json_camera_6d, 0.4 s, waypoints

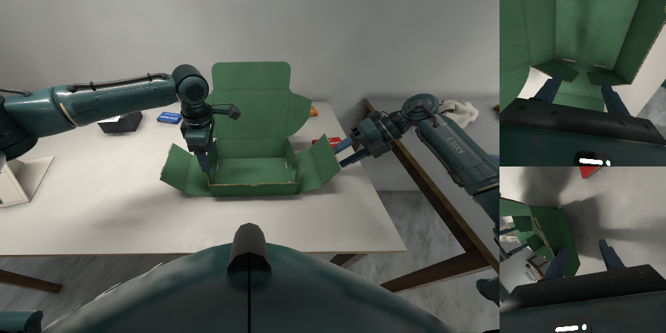R 262 -25 558, -66 51 56, 75 42 51, 59. L -118 -28 537, 0 65 76, -2 76 -65, 74. Base. Head 0 49. Camera 474, 0 -66 -75
{"right": {"position": [0.262, -0.025, 0.558], "rotation": [-0.023, -0.753, 0.658, 0.753, 0.420, 0.507], "gripper": 0.059}, "left": {"position": [-0.118, -0.028, 0.537], "rotation": [1.000, 0.010, -0.015, -0.017, 0.764, -0.645], "gripper": 0.074}, "base": [0.000, 0.000, 0.000], "head": [-0.002, 0.851]}

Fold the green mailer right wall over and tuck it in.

{"right": {"position": [0.192, -0.038, 0.543], "rotation": [-0.029, -0.753, 0.657, 0.698, 0.456, 0.553], "gripper": 0.079}, "left": {"position": [-0.120, -0.022, 0.544], "rotation": [1.000, 0.012, -0.016, -0.020, 0.750, -0.662], "gripper": 0.069}, "base": [0.000, 0.000, 0.000], "head": [-0.005, 0.842]}
